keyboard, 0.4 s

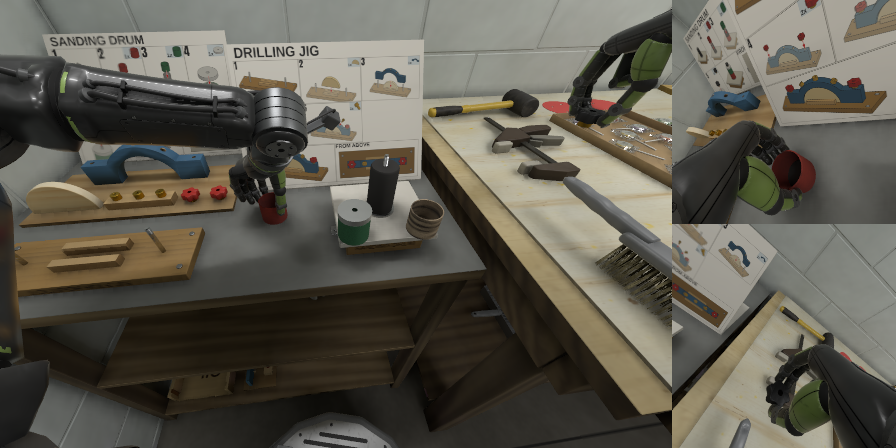R 391 151 396, 0 100 -1, -10 1 99, 27, tips 15 24 124, 24 67 125, 7 65 125, -10 43 55, -22 42 50. L -131 328 399, 0 100 1, 69 1 -73, 47, tips 15 -15 125, 21 -78 126, 4 -76 126, -12 -77 122, -28 -79 109. Base. Head 7 45. Camera 321, 0 70 71, 100 0 0

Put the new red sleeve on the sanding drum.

R> x15 L> r15 x15 thumb 1 -12 -1 index 0 5 -1 middle 0 -1 0
